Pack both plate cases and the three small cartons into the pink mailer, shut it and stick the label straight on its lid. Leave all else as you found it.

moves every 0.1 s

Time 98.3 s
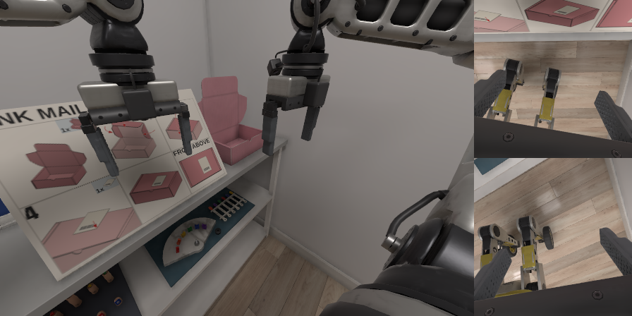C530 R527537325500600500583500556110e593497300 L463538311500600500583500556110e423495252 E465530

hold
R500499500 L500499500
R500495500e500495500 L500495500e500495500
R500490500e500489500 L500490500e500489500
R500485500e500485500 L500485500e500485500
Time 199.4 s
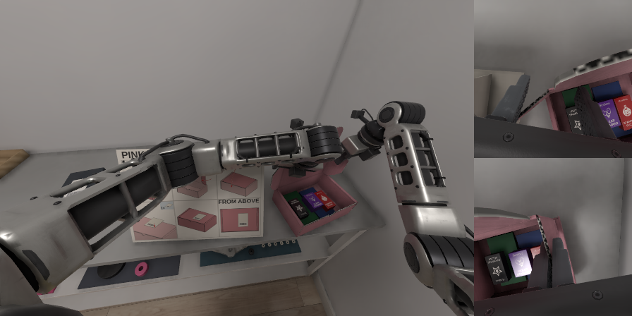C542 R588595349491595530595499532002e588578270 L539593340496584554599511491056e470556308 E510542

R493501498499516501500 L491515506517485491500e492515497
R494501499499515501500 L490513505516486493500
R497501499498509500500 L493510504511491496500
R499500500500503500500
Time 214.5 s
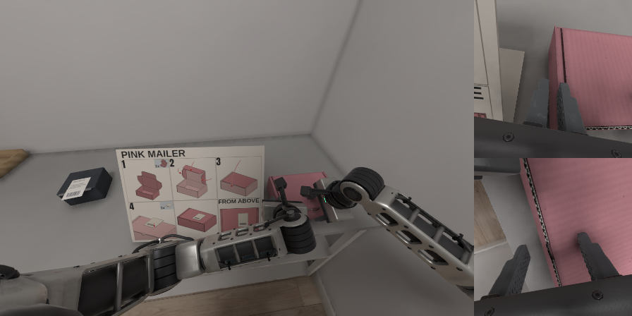C542 R564620319497595531490469595060e607580244 L533616326506564577600499493012e460598274 E510542

R502489502500500502500 L500479498503503505500e503494510
R505478506500500504460 L500456496507506510517e507489517
R508477511501500506460 L500444496511509514500e509485521
R509483516501501508460 L499444498513511517500e507482524
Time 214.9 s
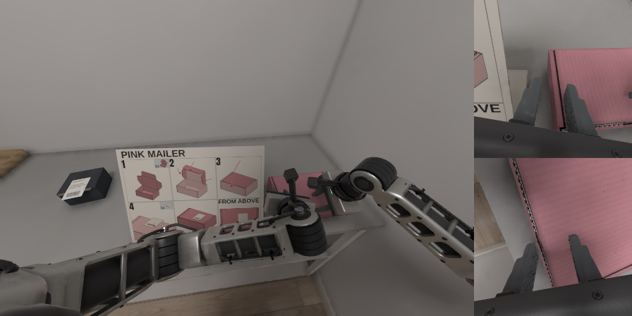C542 R566613321492595531491468594023e609577245 L533600324505556582598513485029e462594280 E510542

R512490523501501511488e499498505 L493445504512513518500e500480528
R515495529501500513500e497500506 L485448509510513517500e490480529
R516497530501501514500 L478453513508513515500e480480528
R516497530501501514500 L472457516506513513500e472480527
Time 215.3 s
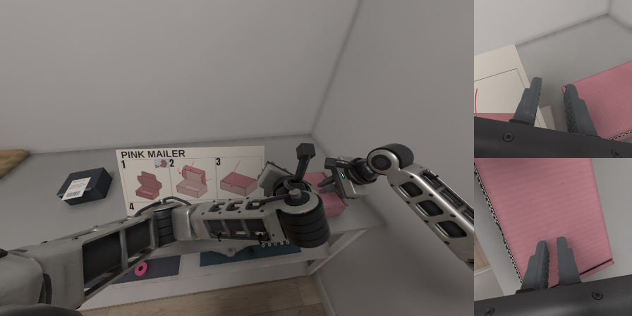C542 R571610331477592532498466594011e608577248 L528579326509545589588538472029e458585292 E510542

R516497530501501514500 L467462518504512511500e465481523
R515497530502501514500 L463466519503511510500e460482518
R516497529502501513500 L461470519502511509500e455483513
R516497527501501512500 L458474519502510508500e451484507
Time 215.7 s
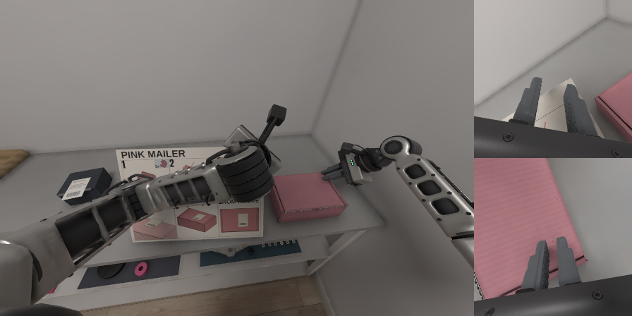C542 R580608346456583535507465593011e605575256 L511561336520542589572555458029e441577301 E510542

R509498517501501508500 L456477519502508507500e448484502
L454481519501508507500
L453483518501507507500
L452486517501506506500
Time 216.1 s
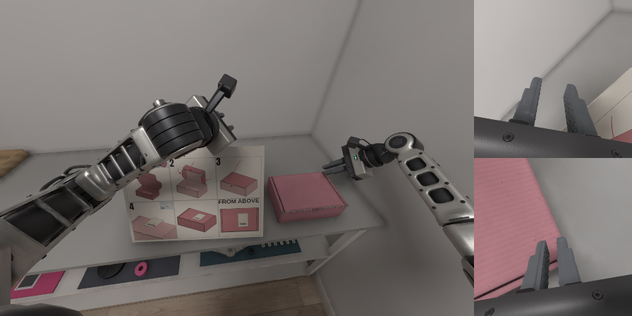C542 R582608350450579536511465593011e603574260 L491552344526543587559564451029e417569299 E510542

L450490516501506505500
L449493514502505505500
R500500500 L448495512502503505500
L447498511502503505500
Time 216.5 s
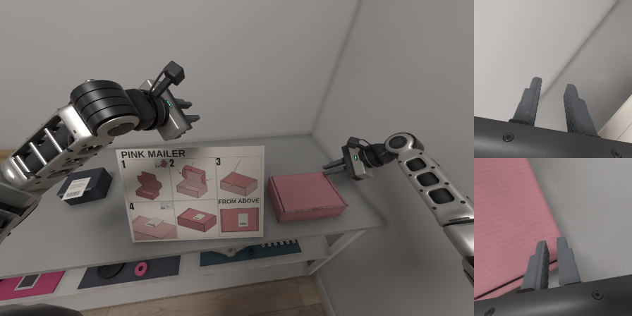C542 R582608350450579536511465593011e603574259 L471549350529543586551569448029e392560285 E510542

L446502509502502505500
L446504508502501505500
L453505505502501505500
L461506503503501504500e484420458
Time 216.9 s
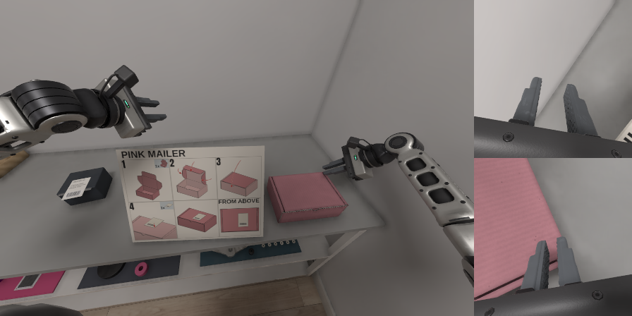C542 R582608350450579536511465593011e603574260 L445550354528543586543574449029e374537262 E510542

L462508502503500503500e496428465
L453511501502499504500e502449468
L449516498502500505500
L448519495503499505500
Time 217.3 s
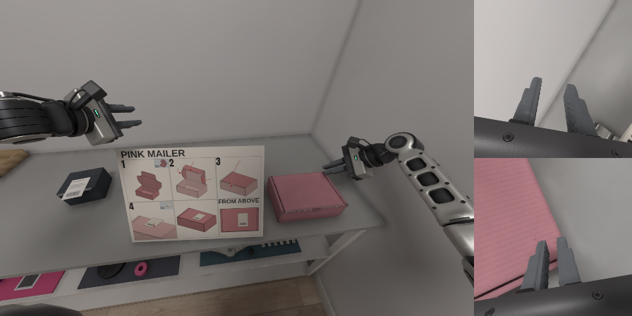C542 R582608350450579536511465593011e603574260 L425555355525541588539579452029e374513248 E510542

L450522493503499505500
L452525491503499505500
L453528489502499505500
L455530487502499505500
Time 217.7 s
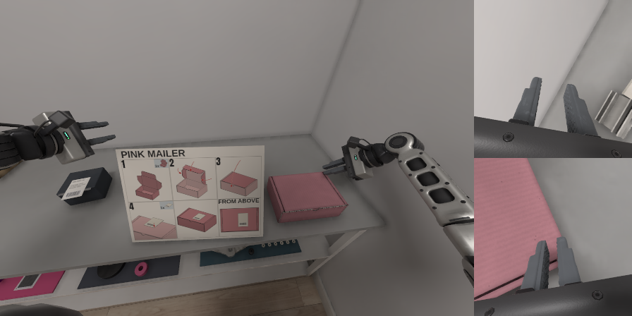C542 R582608350450579536511465593011e603574260 L403565351521538590533584457029e372518237 E510542

L457531485502499505500
L459533483502499505500
L460534482502499505500
L463535480502500505500
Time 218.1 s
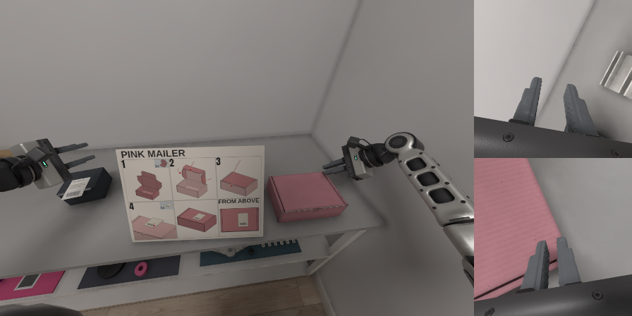C542 R582608350450579536511465593011e603574260 L384580344517536592527588460029e372533226 E510542

L465536479502501505500
L466536478501502505500
L466536477501502505500
L467537477501502505500
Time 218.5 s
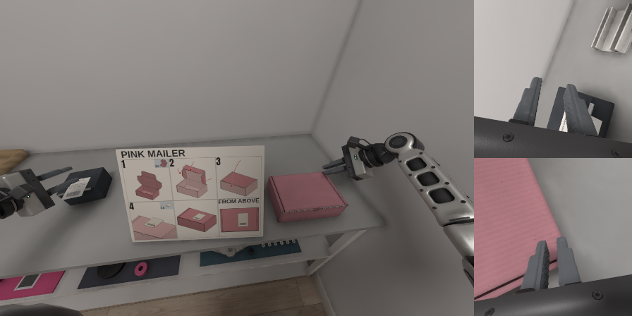C542 R582608350450579536511465593011e603574260 L369596334517535592519591462029e376547219 E510542

L469537476501502505500
L469537476501502505500
L473533479501502504500
L486518488501501502500
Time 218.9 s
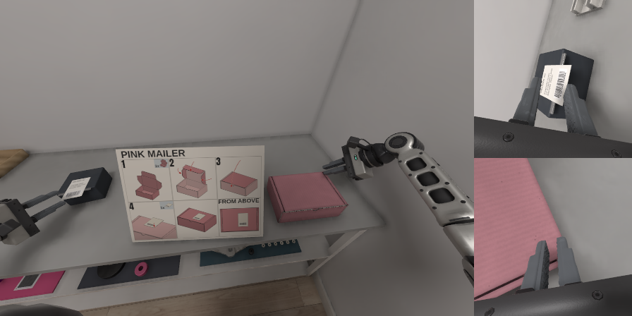C542 R582608350450579536511465593011e603574260 L356612324518534592511593464029e379558219 E510542

hold
L500500500
hold
L500502504
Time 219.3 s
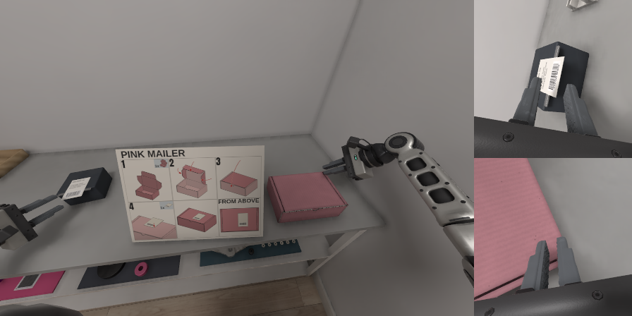C542 R582608350450579536511465593011e603574260 L355613323518534592511593464029e380559219 E510542

L502506514500499500500e501509510
L504509521e504518514
L504508519e507521512
L502506513e507518509
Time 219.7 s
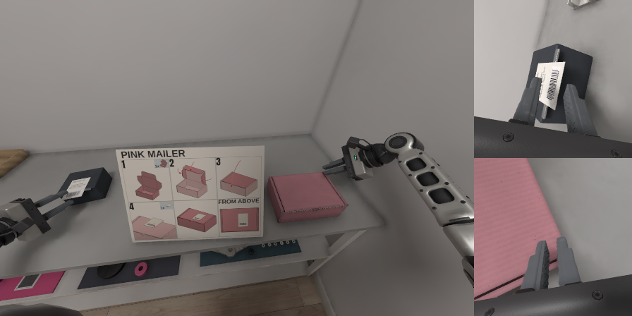C542 R582608350450579536511465593011e603574259 L356616330517534593511593464029e381566224 E510542

Le504509504
L500501501
hold
L500500500500499500471
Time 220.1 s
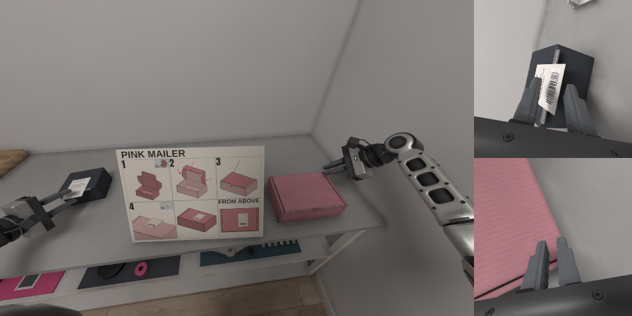C542 R582608350450579536511465593011e603574260 L356617332517534593511593464029e382569225 E510542

hold
hold
L500504499
hold
hold
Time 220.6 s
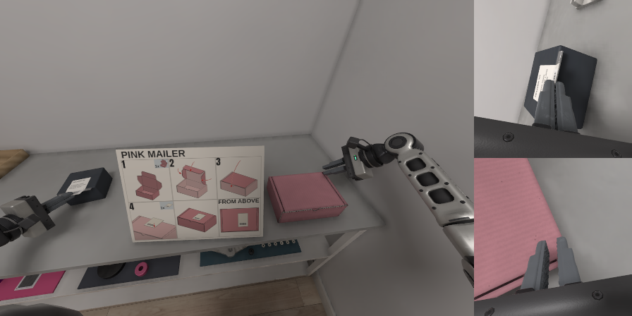C542 R582608350450579536511465593011e603574260 L356616332516533593511593465000e382569225 E510542

L500498499
L500491499
L500479500
L500471500
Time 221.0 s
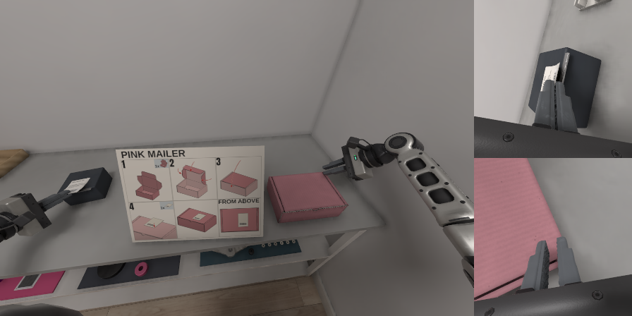C542 R582608350450579536511465593011e603574260 L356611332516534593511593464000e381565223 E510542

L501466495
L505462491
L517463499500495501500
L528465510501489501500
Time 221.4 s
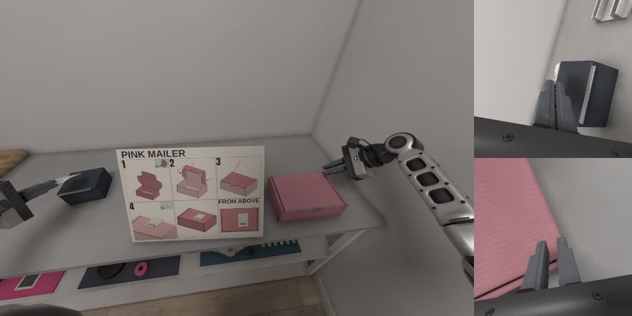C542 R582608351450579536511465593011e603574260 L360596330513534593512593464000e379553216 E510542

L533465515502486500500
L534465515502487500500
L535466515501488500500
L536467515501489500500
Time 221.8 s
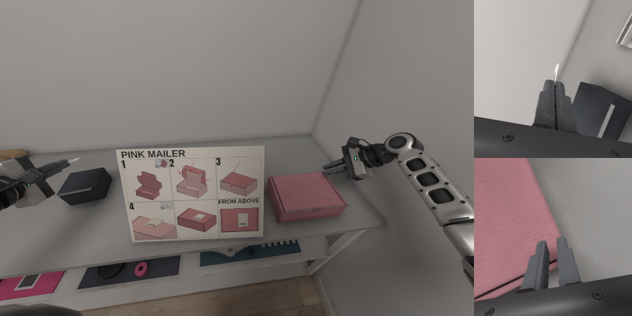C542 R582608350450579536511465593011e603574260 L375580337494532594518593469000e375536218 E510542

L538468514501490500500
L538469513501492499500
L538471513501494499500
L539472514501496499500
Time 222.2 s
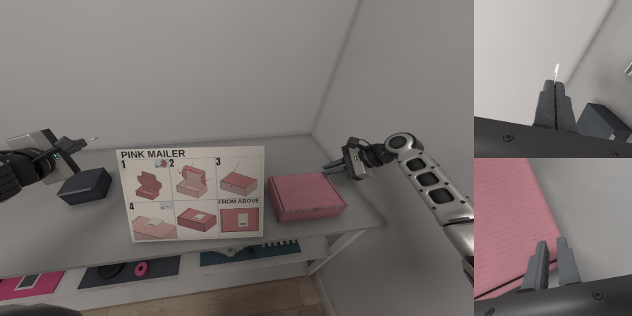C542 R582608350450579536511465593011e603574260 L392566342482532593523593473000e372527229 E510542

L542473514501498499500
L544474513501499498500
L545476512501501498500
L546478512501504498500
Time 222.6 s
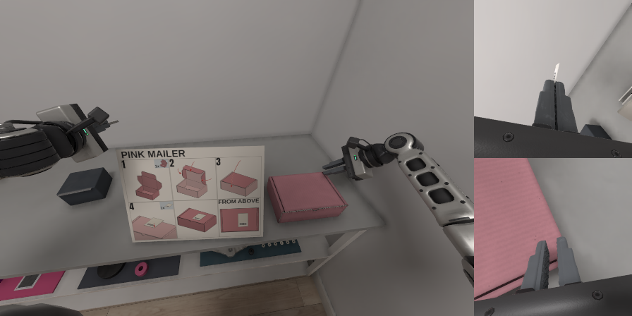C542 R582608350450579536511465593011e603574260 L412555348482531593526593474000e371529246 E510542

L548479512501506498500
L549481512501507498500
L551484511501508498500
L552486509501509498500
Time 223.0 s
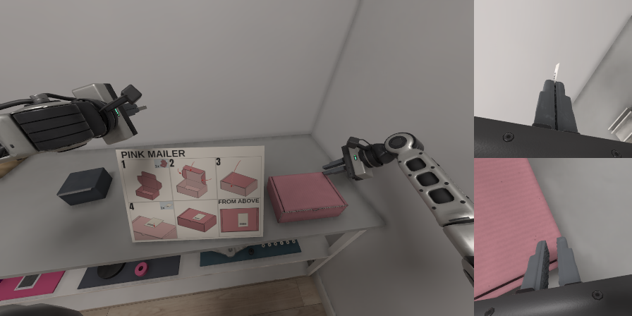C542 R582608350450579536511465593011e603574259 L434546353493531595526592472000e375533265 E510542

L553489508500509499500e518502545
L553491508500510500500e522498543
L554493507501510500500
L554495505501510501500
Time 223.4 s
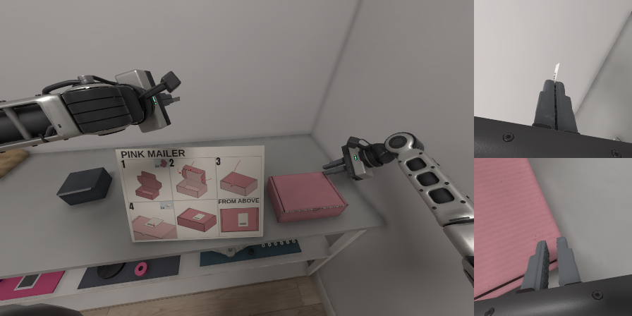C542 R582608350450579536511465593011e603574260 L458542356507530595522592469000e385533285 E510542

L554497504500509502500
L554499503500508502500
L554502502500508502500
L553505500500507503500e541499530
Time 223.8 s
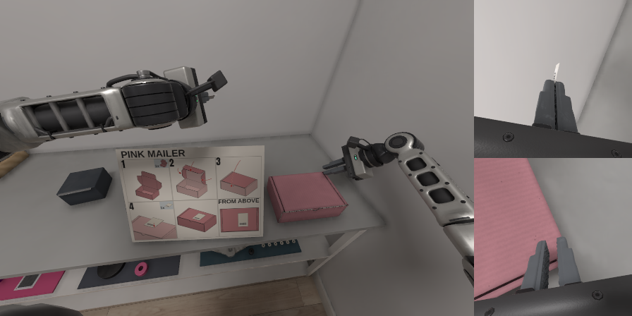C542 R582608350450579536511465593011e603574260 L482541357519531593515593466000e401534301 E510542

L552507499500506504500e543498527
L552508499500505505500e544500524
L551511497500504505500e548501521
Re500500501 L551514495500503505500
